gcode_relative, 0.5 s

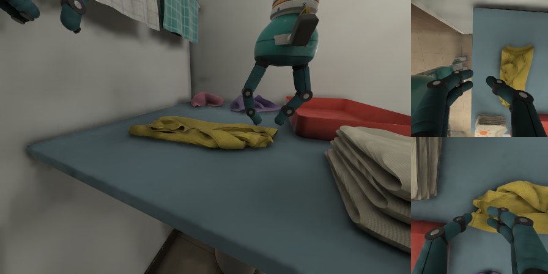R 474 -13 57, 1 4 -100, -11 99 4, 25, tips 0 -21 146, 12 21 147, -12 21 147. L 326 255 194, 1 0 -100, 99 -12 1, 23, tips 0 21 146, 12 -19 147, -12 -19 147. Base. Head 17 23. Camera 191 27 122, 88 27 -39, 29 -96 0

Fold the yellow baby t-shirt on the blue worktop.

T1 G91 G1 X-6.9 Y6.8 Z13.7 A-0.4 B-0.2 C18.2 S25.0
T2 G91 G1 X0.0 Y0.0 Z0.0 A0.0 B0.0 C0.0 S22.7
